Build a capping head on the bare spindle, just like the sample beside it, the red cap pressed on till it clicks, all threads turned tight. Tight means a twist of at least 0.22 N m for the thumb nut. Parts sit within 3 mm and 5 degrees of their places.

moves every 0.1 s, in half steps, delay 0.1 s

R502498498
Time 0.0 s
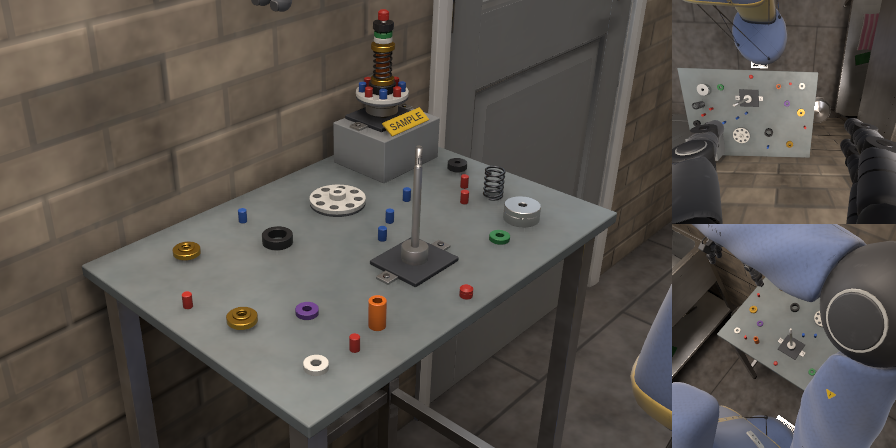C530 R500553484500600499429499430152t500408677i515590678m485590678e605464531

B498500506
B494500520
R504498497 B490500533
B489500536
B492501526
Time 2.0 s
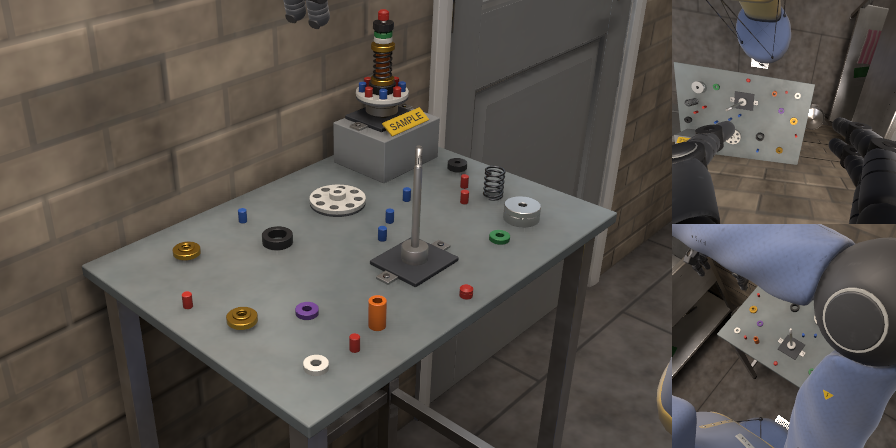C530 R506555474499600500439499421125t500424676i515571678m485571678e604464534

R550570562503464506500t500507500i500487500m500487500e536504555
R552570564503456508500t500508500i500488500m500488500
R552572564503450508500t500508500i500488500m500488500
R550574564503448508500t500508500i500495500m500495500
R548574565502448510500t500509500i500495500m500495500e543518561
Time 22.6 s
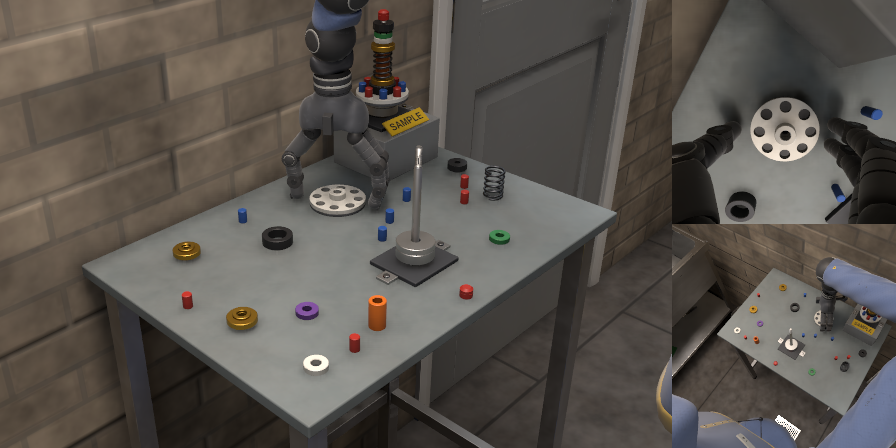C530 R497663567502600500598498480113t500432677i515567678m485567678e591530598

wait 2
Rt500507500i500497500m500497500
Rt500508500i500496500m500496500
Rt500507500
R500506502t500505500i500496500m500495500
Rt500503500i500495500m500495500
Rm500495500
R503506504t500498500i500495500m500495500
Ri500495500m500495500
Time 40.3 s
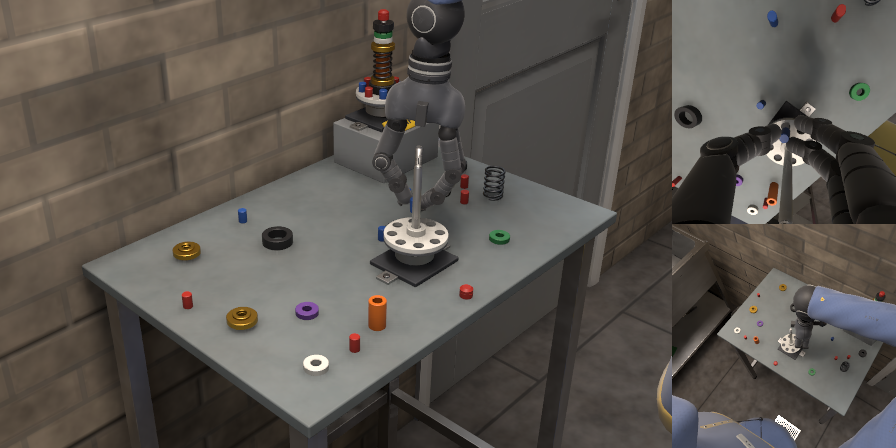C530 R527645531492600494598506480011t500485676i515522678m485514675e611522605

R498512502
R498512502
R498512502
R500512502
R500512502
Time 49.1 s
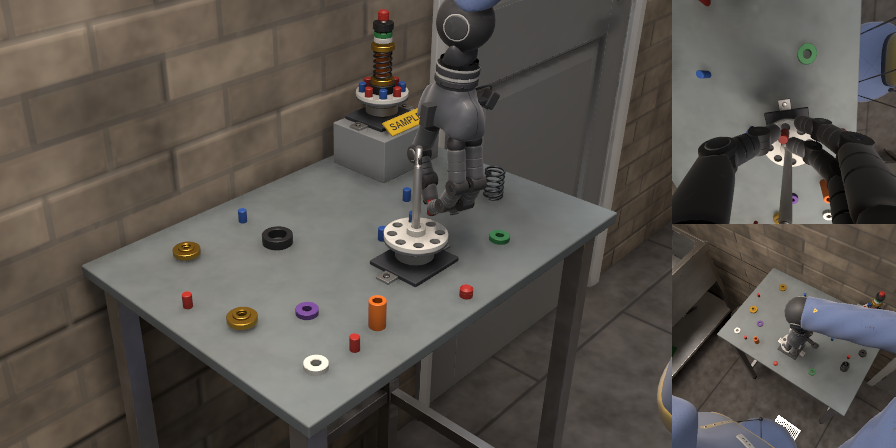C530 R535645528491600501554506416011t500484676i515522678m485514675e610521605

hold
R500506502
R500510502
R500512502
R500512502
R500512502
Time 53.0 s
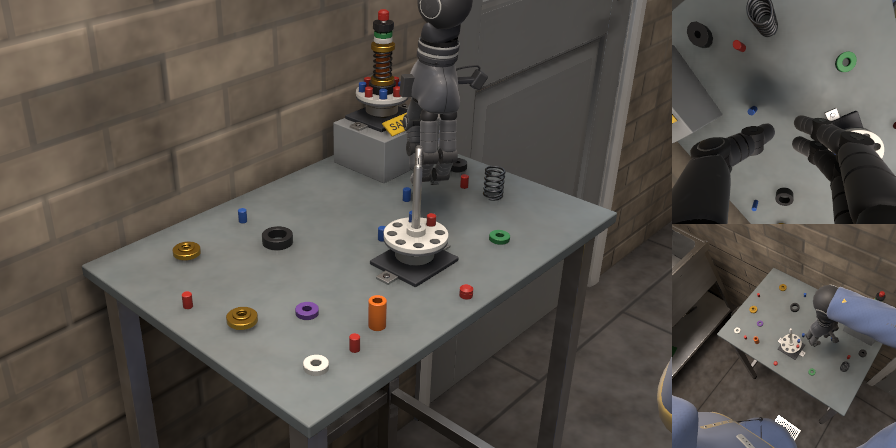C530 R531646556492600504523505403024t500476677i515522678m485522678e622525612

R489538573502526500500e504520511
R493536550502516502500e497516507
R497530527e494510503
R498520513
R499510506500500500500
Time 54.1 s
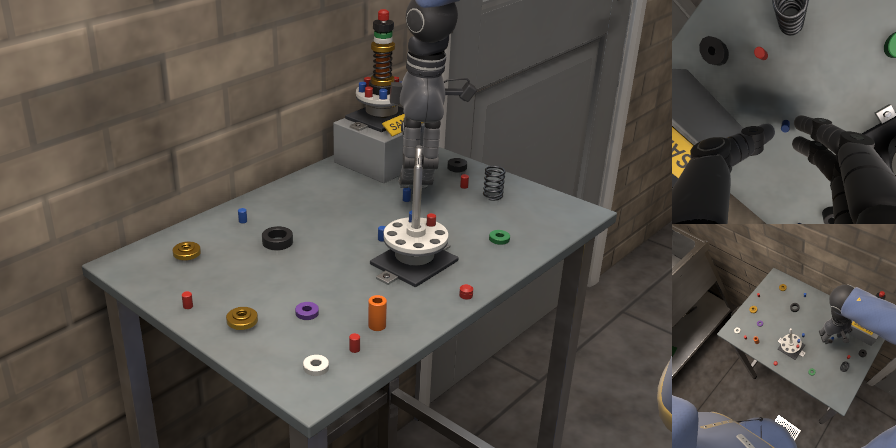C530 R529655570493600506507506400024t500476677i515522678m485522678e624533616

R501536504
R500522502
hold
hold
Rt500502501m500498501
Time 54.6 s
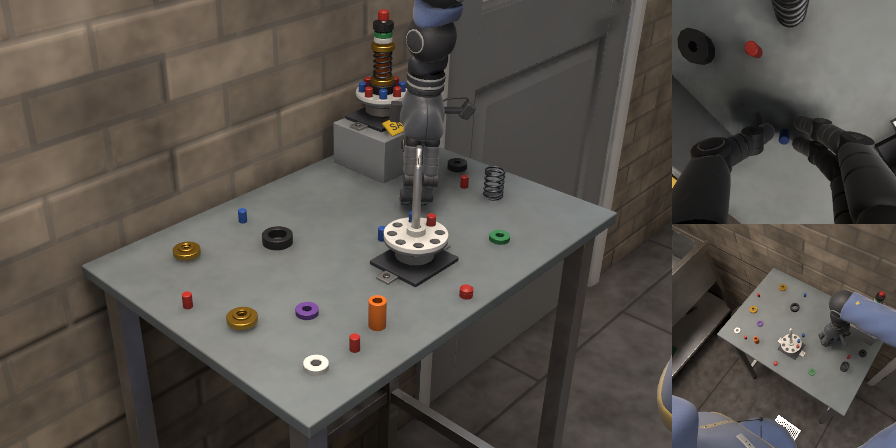C530 R529662570493600506507506400024t500476677i515522678m485522678e622537617

Rt500505499m500495498
Rt500506498m500495498
Rt500507498m500495498
Rt500505499m500495498
Rt500505499m500495498
Rt500505499m500495498
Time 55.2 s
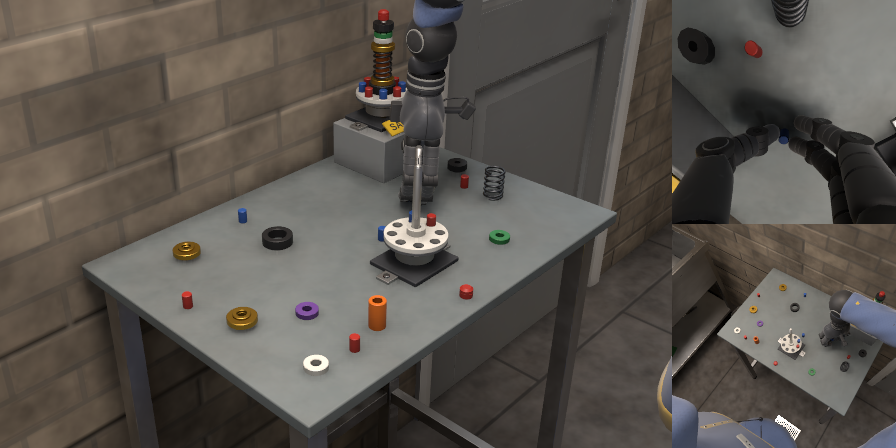C530 R529662570493600506507506400013t500484675i515522678m485517676e622537617

Rm500495498
hold
Rm500495498
hold
hold
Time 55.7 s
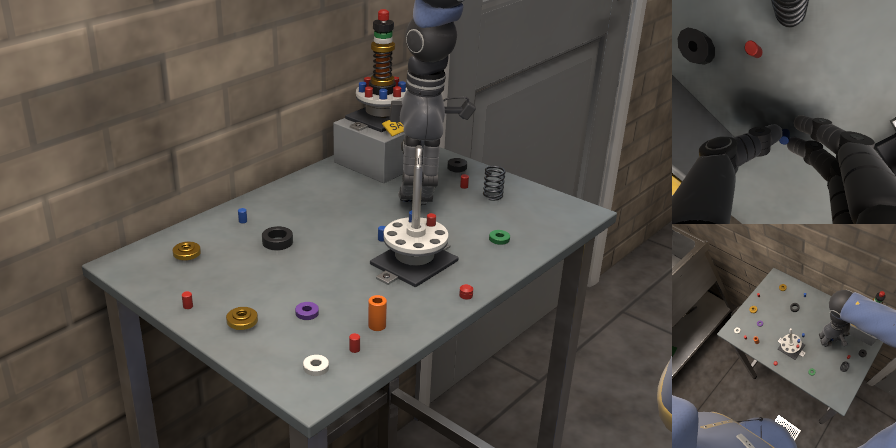C530 R529662570493600506507506400010t500486675i515522678m485515675e622537617

R500488502
R502472500e502468487
R510462486
R519460470500504500500
R530464450500508500500
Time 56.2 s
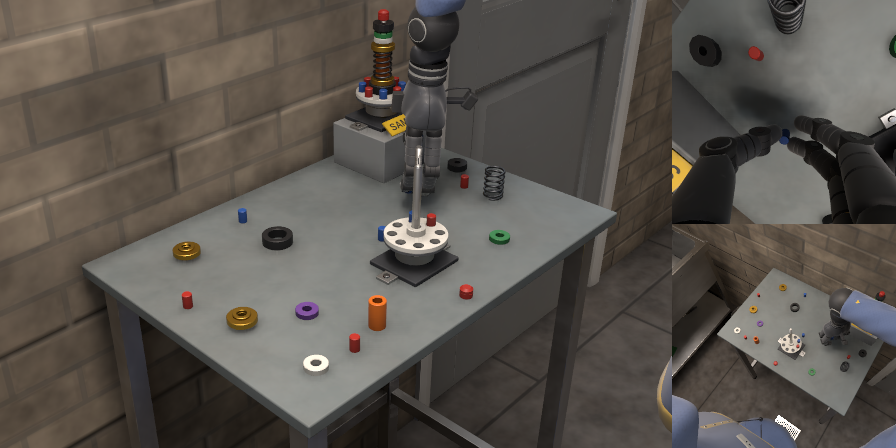C530 R530657568492600506507506400010t500486675i515522678m485515675e624533616

R539470434500512500500
R543476423500516500500e482466479
R543482419500518498500e471464473
R536482414498518498500e460466467
R523484413498518498500e449468462
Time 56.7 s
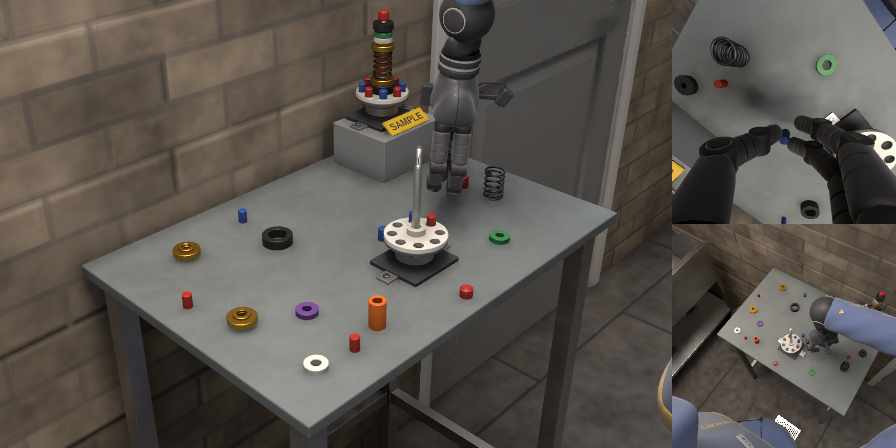C530 R540648549492599508495507400010t500486675i515522678m485515675e622525613

R504484410498518498500e430468451
R487486415498516498500e421472445
R476492425498512498500e423478447
R475500439498506500500e433486453
R483510464
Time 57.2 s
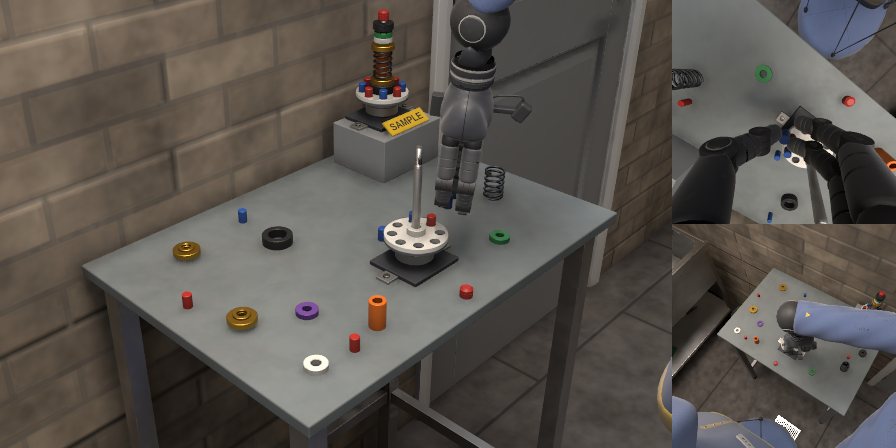C530 R541643526494600508480507402010t500486675i515522678m485515675e606519602

R491514483
R497514494
hold
R498504502
hold
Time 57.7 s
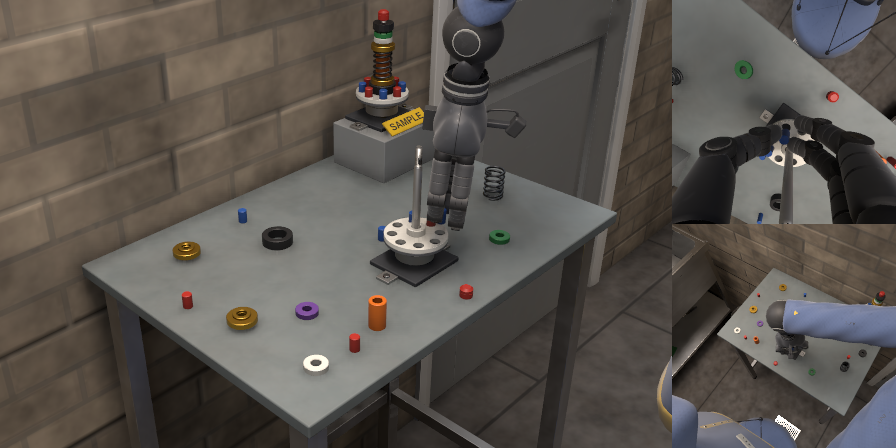C530 R538645520494600508479506402010t500486675i515522678m485515675e600520599

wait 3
R500504502
R500508502
R500512502
R501512504
R501512504
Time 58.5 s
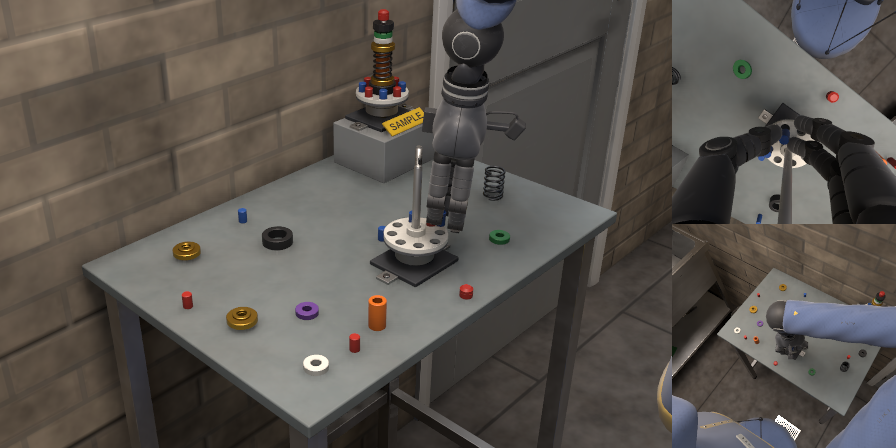C530 R538646520494600508479506402010t500486675i515522678m485515675e599521599

R500512502
R500512502
R498512502
R499514504
R501514504
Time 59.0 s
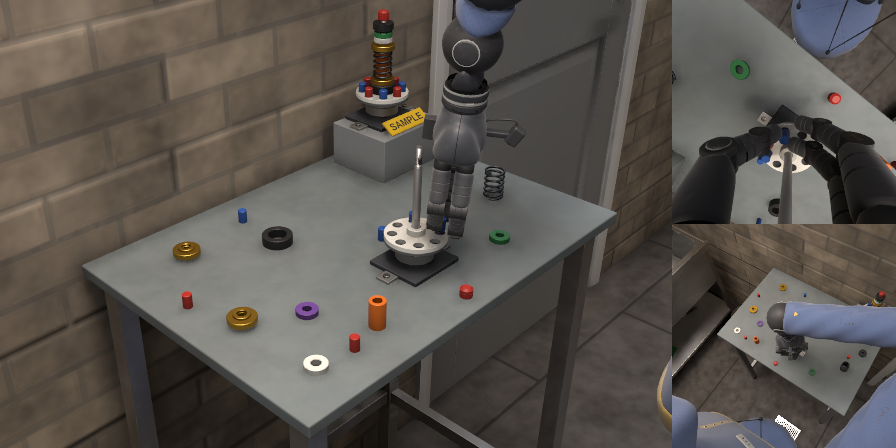C530 R538649520494600508479506402010t500486675i515522678m485515675e598523599

R500510502
hold
hold
hold
Rt500498499m500502499
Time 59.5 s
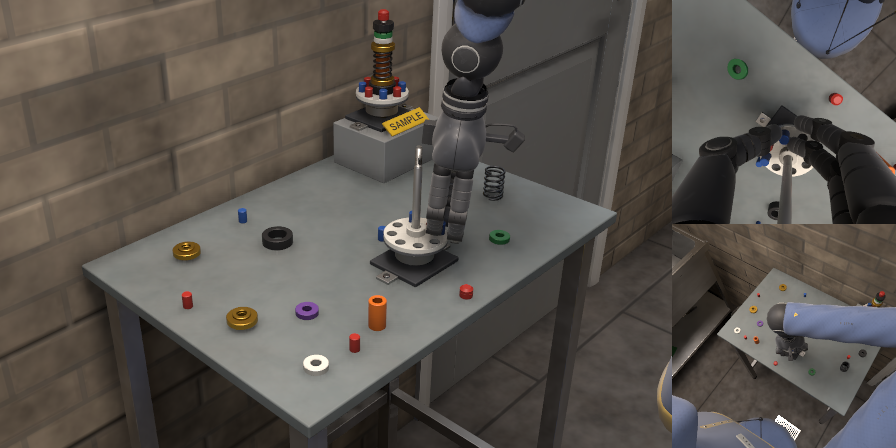C530 R538650520494600508479506402010t500486675i515522678m485515675e598524599

hold
Rt500498499
Rt500497499m500502499
Rt500496500m500503500
Rt500494501m500503501
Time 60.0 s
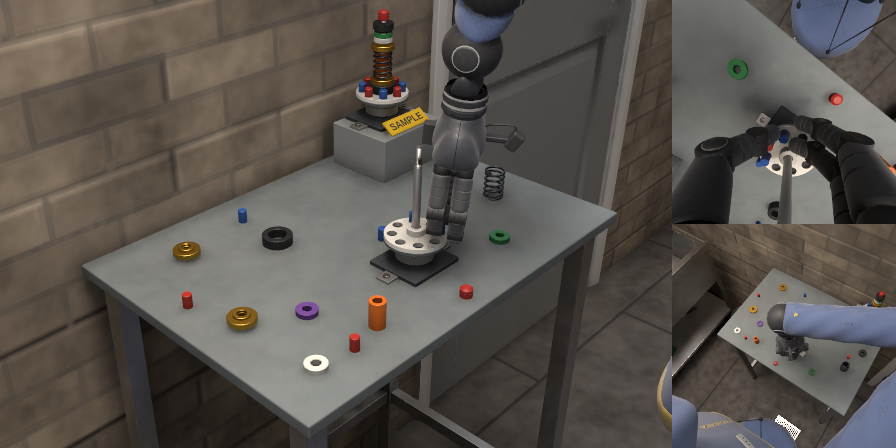C530 R538650520494600508479506402014t500483674i515522678m485517674e598524599

Rt500494502m500500501
Rt500496502m500498501
hold
Rt500499501m500499501
hold
Rm500501501
R501500504m500505502
R501484504
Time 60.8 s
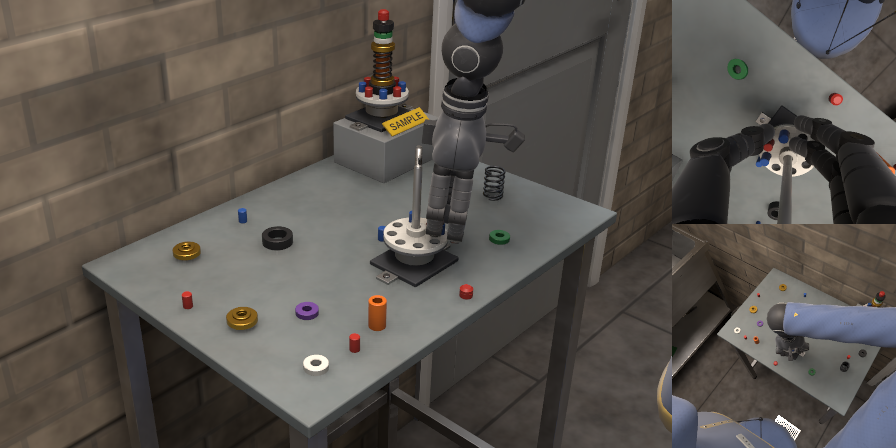C530 R538650520494600508479506402021t500476676i515522678m485518676e598524599

R498462502m500504502
R498438500500502500500e514446477
R495420497500504500500e519434470
R490412490500506500500e516434465
R484416480500508498500e504436457
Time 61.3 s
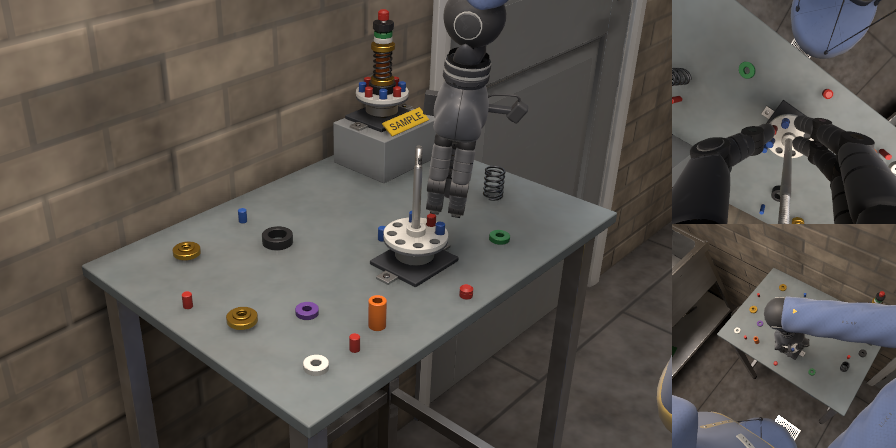C530 R538637519494599508478506403024t500476676i515522678m485523678e603514597

R476434470500508498500e492420434
R469460461500510500500e476428425
R462492446500510500500e447462428
R454518437500510500500e421496435
R448540434498512500500e407516435
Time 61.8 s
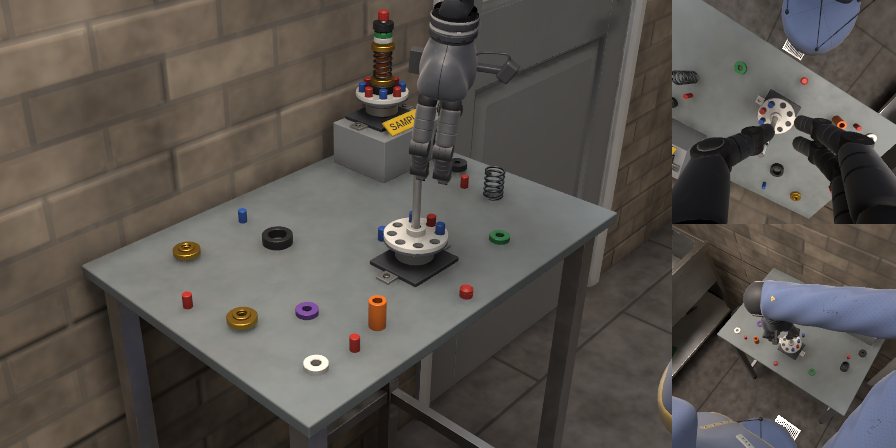C530 R531622509495599509470507405024t500476676i515522678m485523678e600500584

R444552435498514500500e403526434
R439556440498514500500e405530434
R432554447500514502500
R422550459500514502500
R413544469500512502500
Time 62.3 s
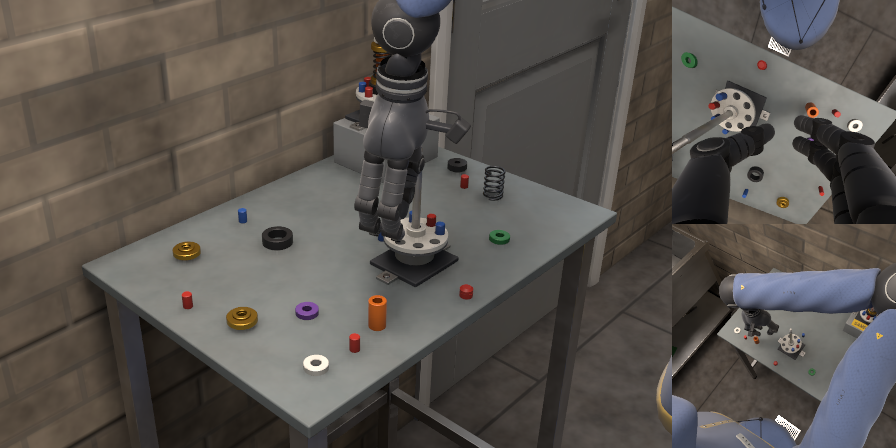C530 R515635491497600509458507410024t500476676i515522678m485523678e577507568

R405538480498512502500
R401534489498514502500e440530440
R400530497500514502500
R397524504500512502500
R398520510500510502500
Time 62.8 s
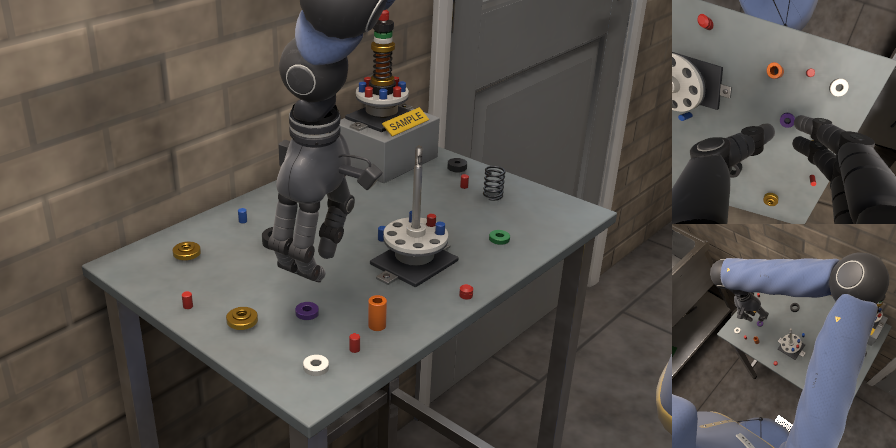C530 R490644485499600509447507416024t500476676i515522678m485523678e560517554

R397520514501508504500e457528441
R395520515501506504500e456528435
R399522514e456534433
R407524515e457544441
R421524512e462546448
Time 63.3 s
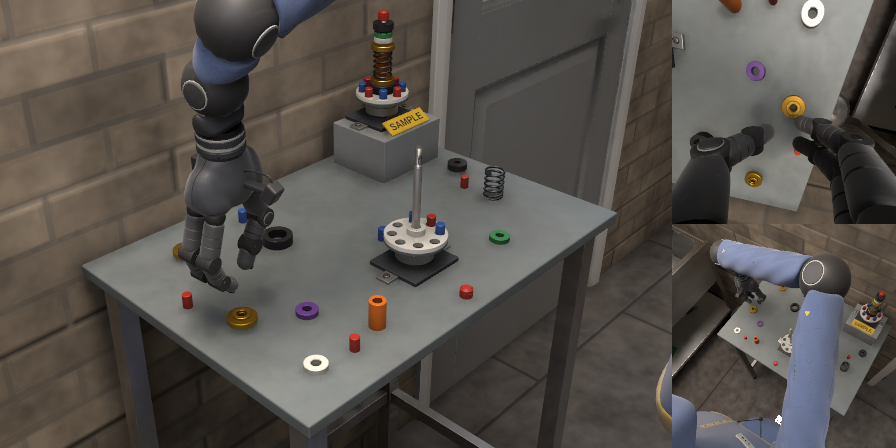C530 R462649487499600510441507420024t500476676i515522678m485523678e548526540

R445522512e472534458
R469520510500500502500e482520469
R487512506
R495508505
hold
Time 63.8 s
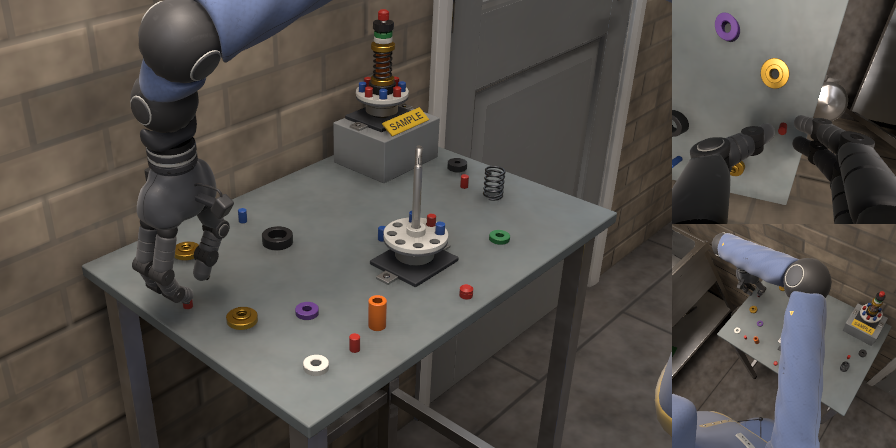C530 R449654489499600509441507420024t500476676i515522678m485523678e542534533

hold
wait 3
R501500504
hold
hold
hold
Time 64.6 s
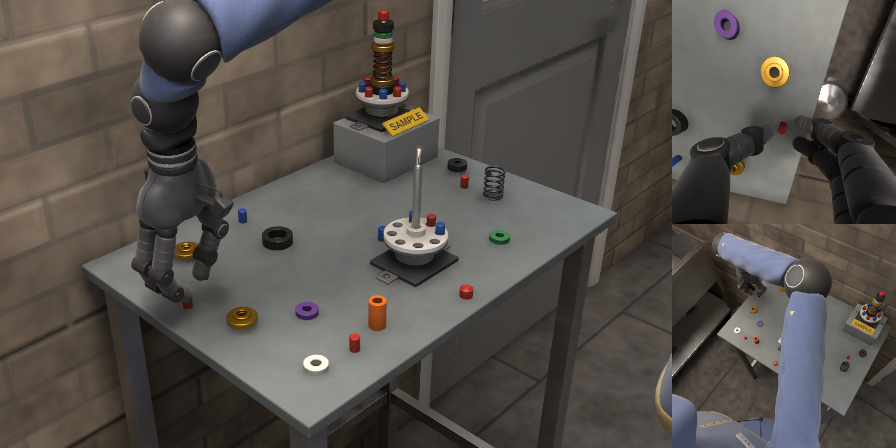C530 R449654489498600510441507420024t500476676i515522678m485523678e543534534

R499512508
R499522514
R499530514
R499530508
R499528504
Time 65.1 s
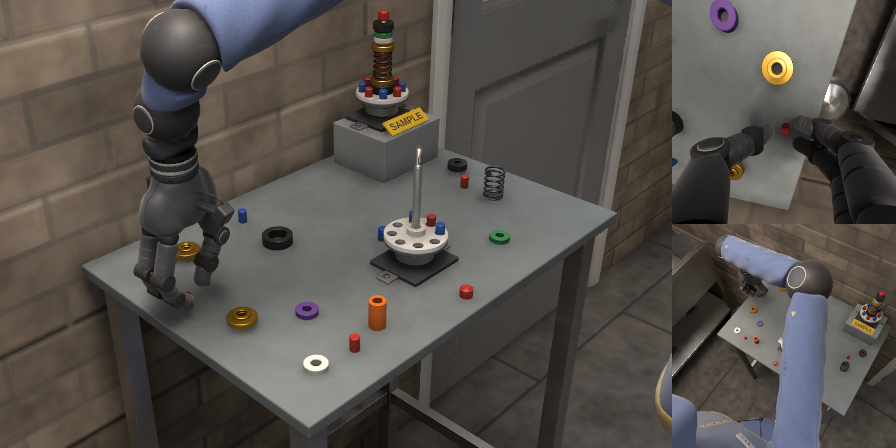C530 R449659491498600510441507420024t500476676i515522678m485523678e542537535

R500522502
R500514502
hold
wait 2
Rt500505499m500495498
hold
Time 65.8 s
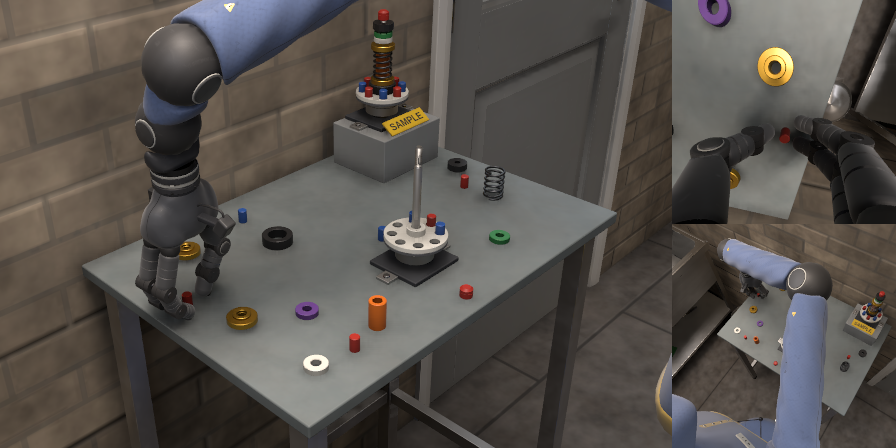C530 R449662491498600510441507420024t500476676i515522678m485523678e541540535

Rt500505499m500495498
Rt500505499m500495498
Rt500505499m500495498
Rm500495498
Rt500505499m500495498
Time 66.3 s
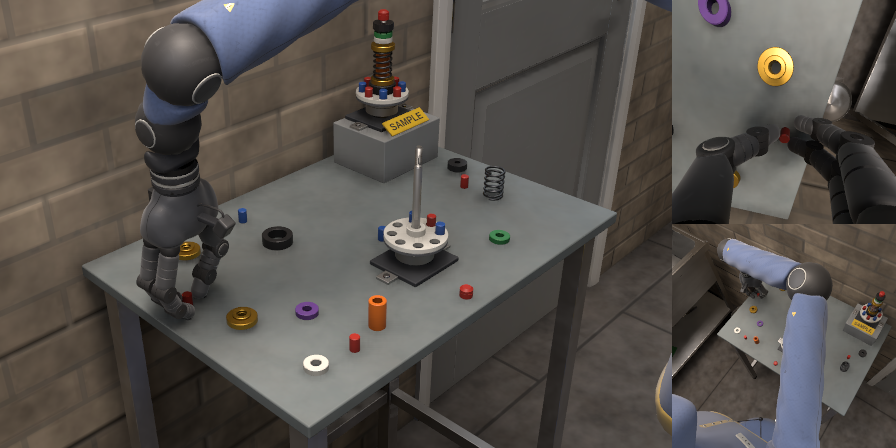C530 R449662491498600510441507420012t500484675i515522678m485515675e541539535

Rt500504500m500495498
hold
hold
hold
R501486504t500502499
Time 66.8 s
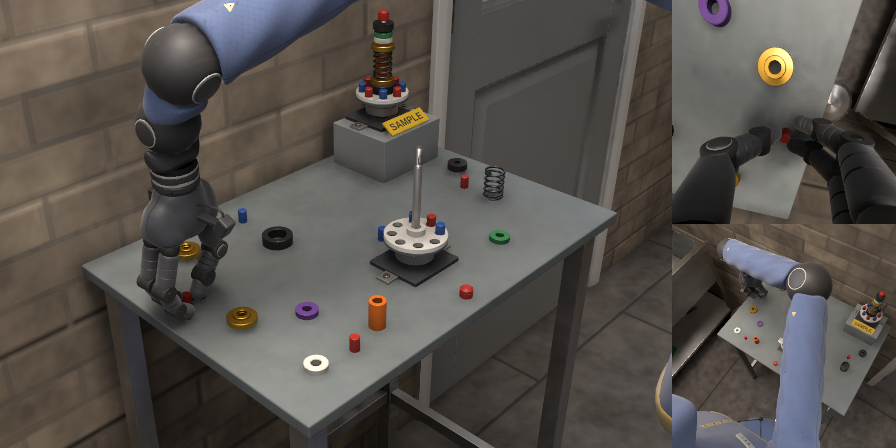C530 R449662491498600510441507420010t500486676i515522678m485515675e541539535

R507470503
R527462505
R552466509e525460524
R576470515498506500500e534458543
R594474516498512500500
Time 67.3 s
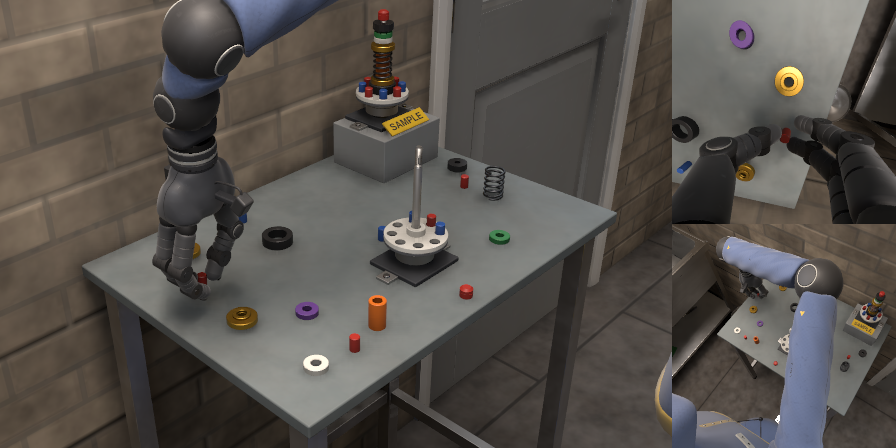C530 R456654492498599510441506420010t500485676i515522678m485515675e545533540

R606482516500516498500
R608486515500520498500
R607490518500522498500e542462541
R607492521500522498500e546446528
R607490521499522496500e544458533
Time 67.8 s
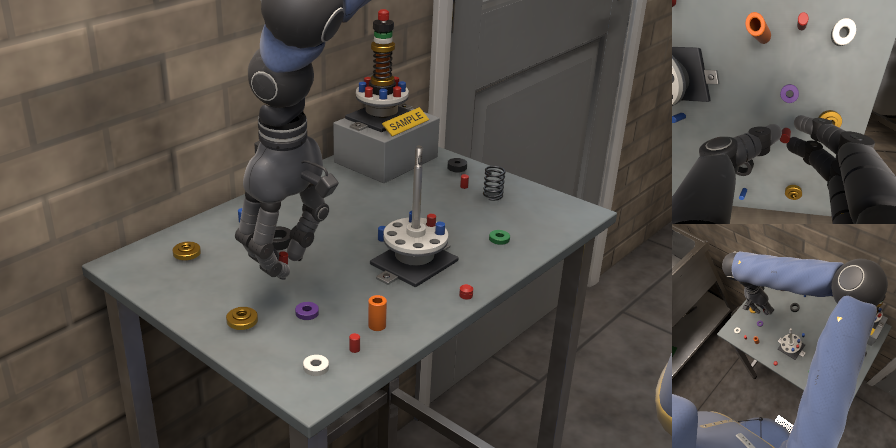C530 R485649496498599510428505431011t500485676i515522678m485515675e559524559

R608490525497522496500e545476545
R605490532498520498500e547482548
R604490536500518498500
R603490541499514496500
R599490543e555484547
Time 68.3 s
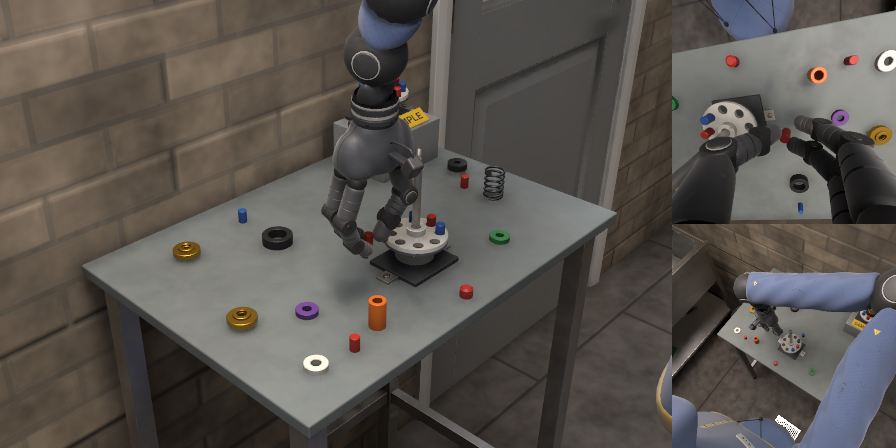C530 R513645503500600510417505445011t500485676i515522678m485515675e574517574

R591496545e554482541
R580502541500502498500
R556510529
R529516517
R512514510
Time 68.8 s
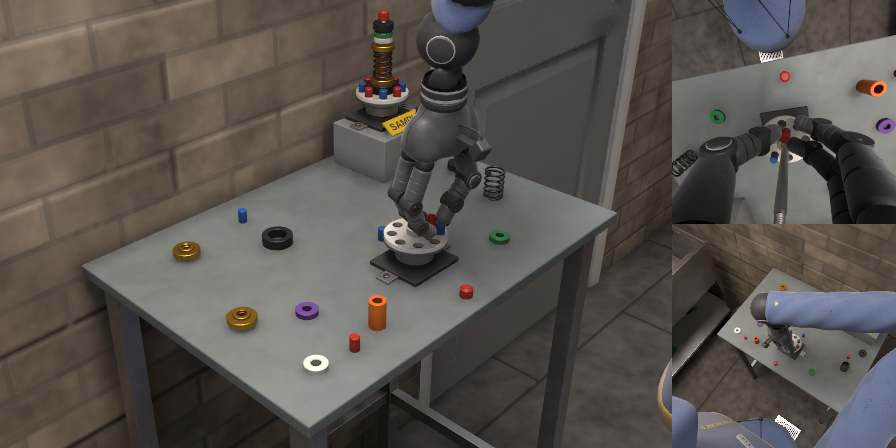C530 R534644512500600509415505447011t500485676i515522678m485515675e590515588

R505508505
hold
hold
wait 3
R499504504
R499508504
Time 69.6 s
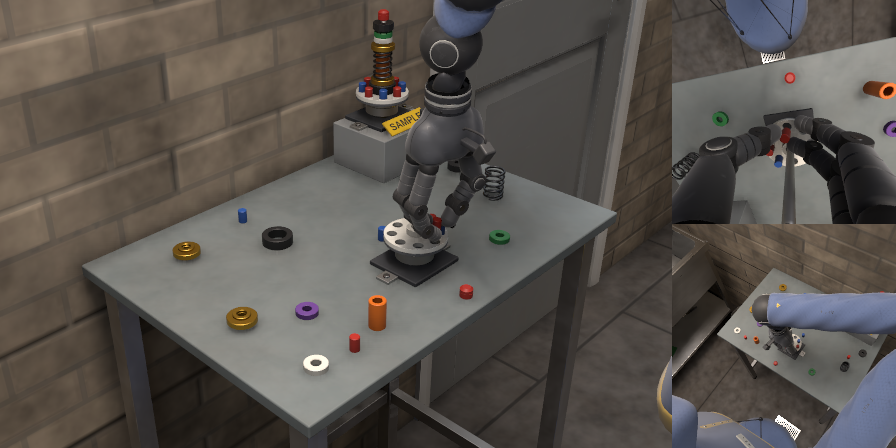C530 R535646512501600509415506447011t500485676i515522678m485515675e590516589

R500512502
R500514502
R500512502
R498512502
R498512502
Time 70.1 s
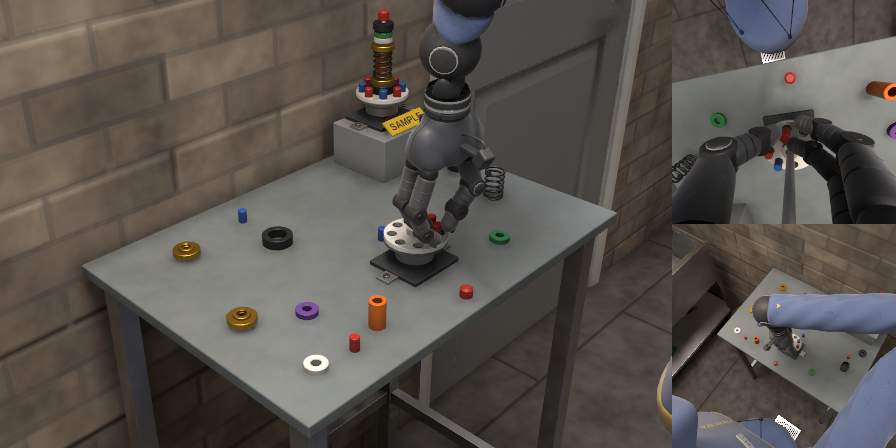C530 R535648512501600509415506447011t500485676i515522678m485515675e589518589

R501512504
R501512504
R500512502
hold
R498506502
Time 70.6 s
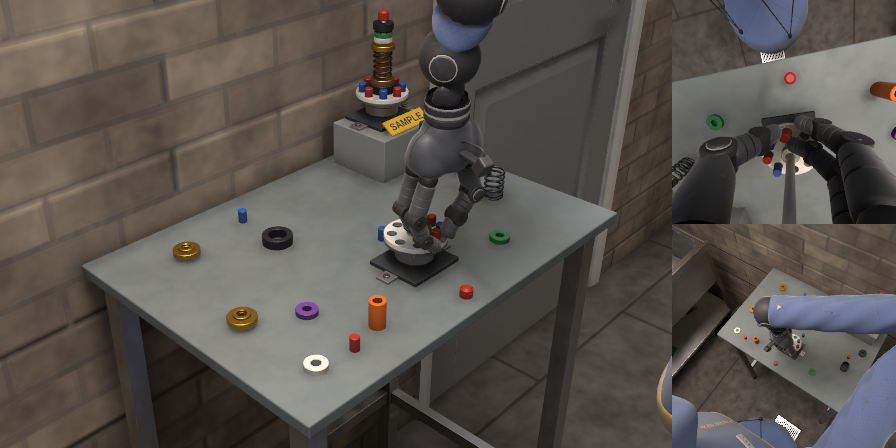C530 R535650512501600509415506447011t500485676i515522678m485515675e588520589

hold
hold
hold
Rt500498499m500502499
hold
Rt500498499
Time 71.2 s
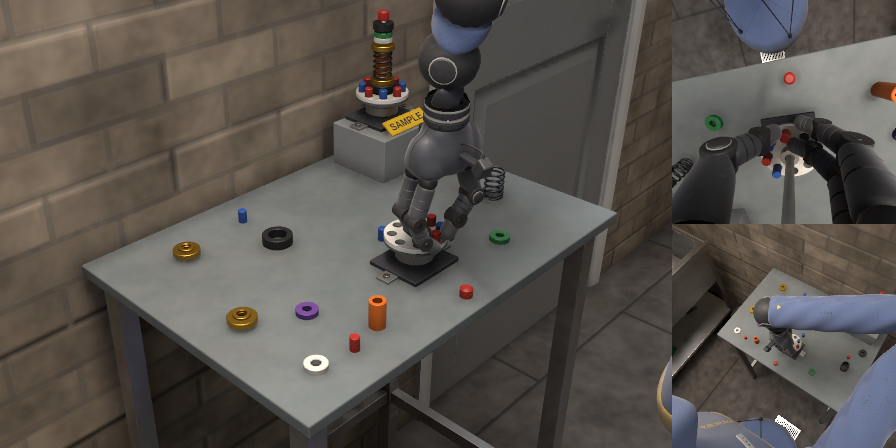C530 R535651512501600509415506447011t500485676i515522678m485515675e587520589

Rt500497499m500502499
Rt500496500m500503500
Rt500494501m500504501
Rt500495502m500500501
Rt500496502m500498501
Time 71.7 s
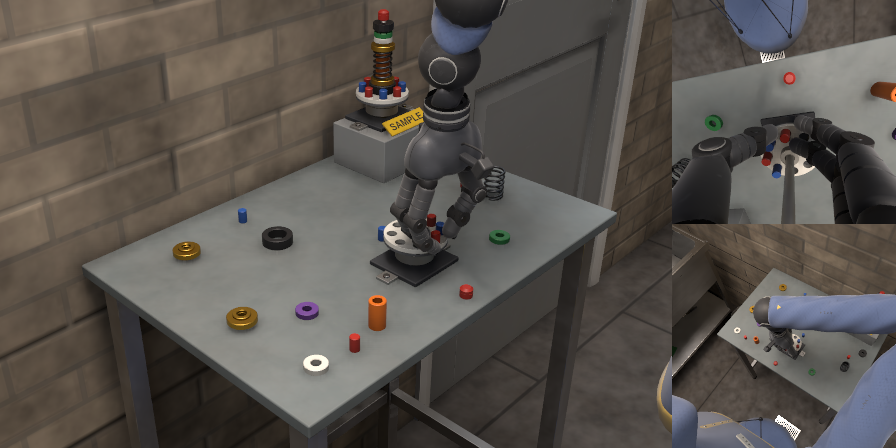C530 R535651512501600509415506447018t500480675i515522678m485518674e588520589

hold
Rm500499501
hold
hold
R500482502m500505503e501474484
R500460502
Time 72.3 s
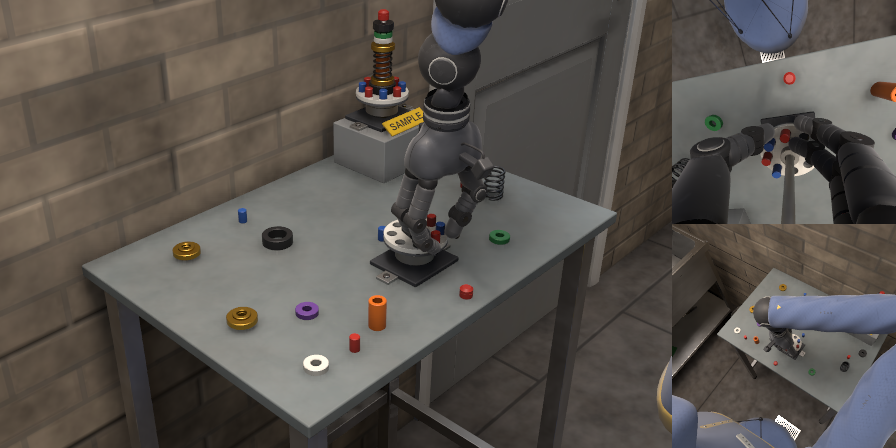C530 R535651512501600509415506447021t500476677i515522678m485517675e588520589

R498434502
R492418503
R482412499500504498500e519438468
R471416495500506498500e510436455
R457440489500506498500e497430436
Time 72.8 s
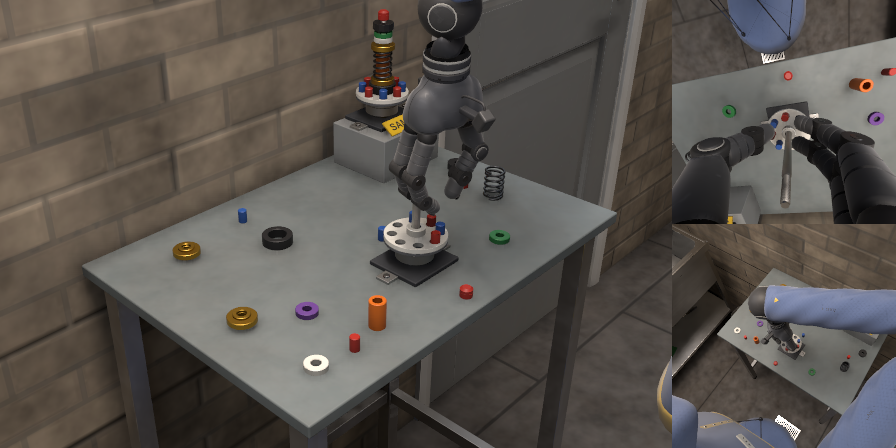C530 R533632512501600509415506448023t500476677i515522678m485522678e595508587

R445466485500508500500e479442429
R430498482500510500500e450478436
R417526480500510500500e429514446
R412546483500510500500e420532449
R411554489500512502500e420538451
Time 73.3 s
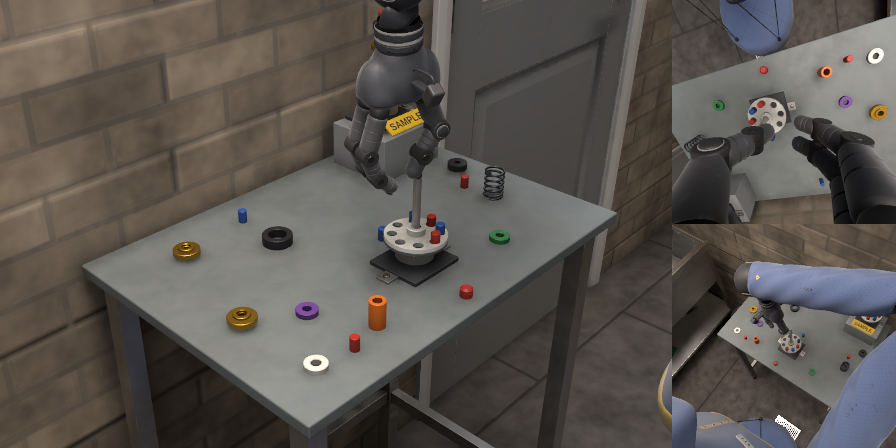C530 R517625507503600509411507455024t500476677i515522678m485522678e588500573

R411554504500512502500e428540458
R412554518500512502500e437542465
R415550535500512502500e448540473
R416544552500512502500e458538479
R421536567500512502500e467534486
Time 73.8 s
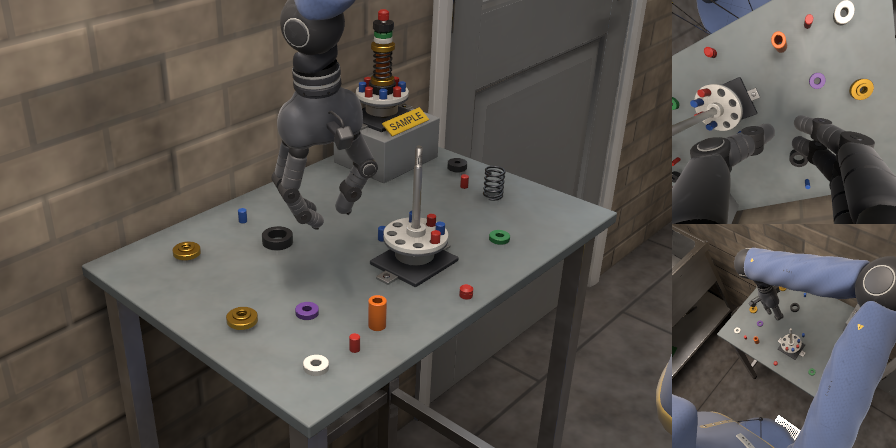C530 R493638509505599509407508465024t500476677i515522678m485522678e571511565

R429530578501512504500e472530491
R434526585501510504500e479526494
R439524590500508502500e478526492
R441526592500506502500e476528490
R442524587e475538496
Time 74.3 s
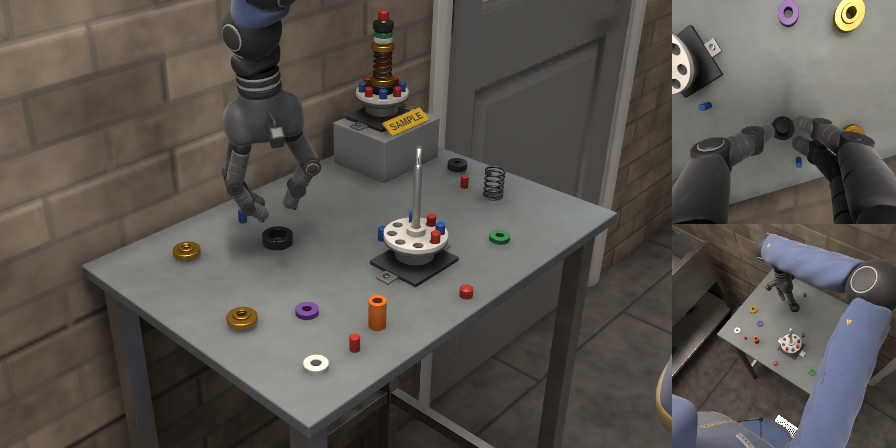C530 R474646529505600508404507474024t500476677i515522678m485522678e564521564

R447528580e473544497
R456532571e474538490
R470530548
R485526529
R495518515
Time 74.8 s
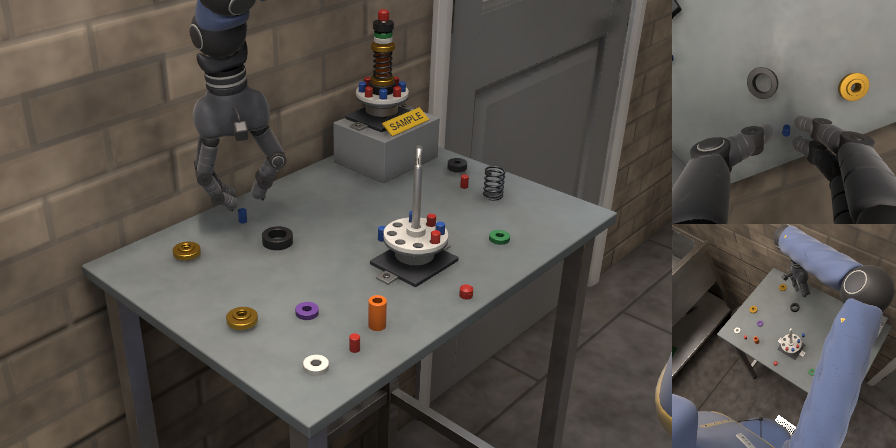C530 R461652547505600508403507476024t500476677i515522678m485522678e559531565

hold
hold
hold
R499504504
hold
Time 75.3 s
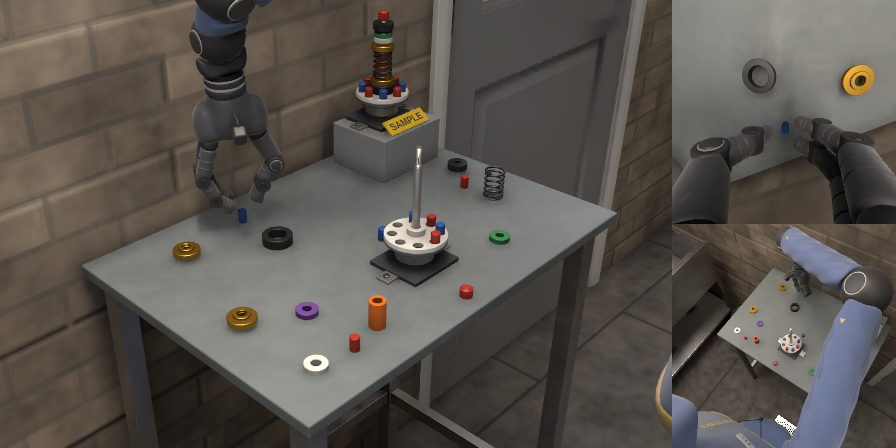C530 R460654549504600508403506475024t500476677i515522678m485522678e559532565

hold
hold
R499520504
R499536508
R499542506
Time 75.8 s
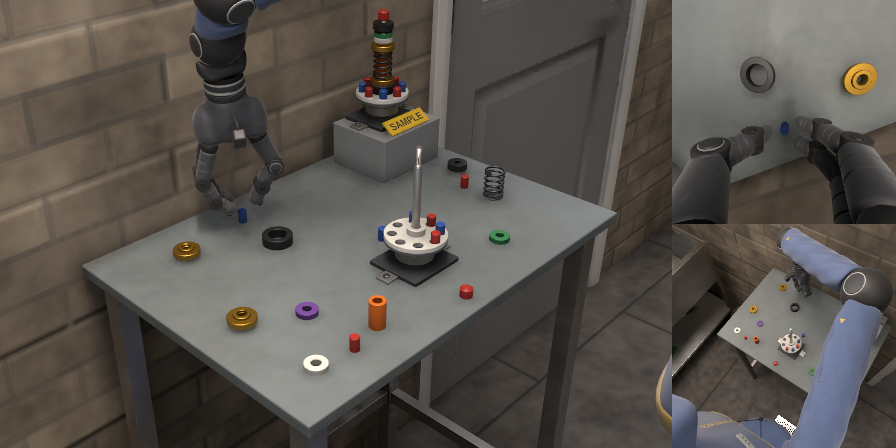C530 R460657549504600508403506475024t500476677i515522678m485522678e558533565

R499534504
R500522502
hold
hold
Rt500502501m500498501
Rt500505499m500495498
